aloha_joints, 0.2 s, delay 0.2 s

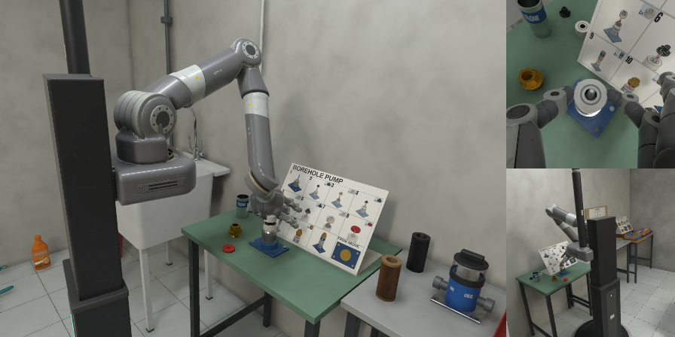R joints -21 63 -35 136 -24 -91 128, 495 41 138, 50 49 -71, 72 -69 3, 42, tips 0 -34 176, 30 101 174, 0 32 178, -30 94 177. Torso joints 937. Base. Camera -174 -838 659, 53 79 -30, 84 -55 4
[-0.374, 1.096, -0.618, 2.382, -0.425, -1.594, 2.228, 0.28, 0.000, -0.034, 0.176, 0.030, 0.101, 0.174, 0.000, 0.032, 0.178, -0.030, 0.094, 0.177, 0.937, 0.000, 0.000, 0.000]

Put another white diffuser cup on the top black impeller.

[-0.357, 1.127, -0.591, 2.362, -0.402, -1.595, 2.209, 0.18, 0.000, -0.026, 0.174, 0.030, 0.100, 0.174, 0.000, 0.020, 0.175, -0.030, 0.094, 0.177, 0.937, 0.000, 0.000, 0.000]
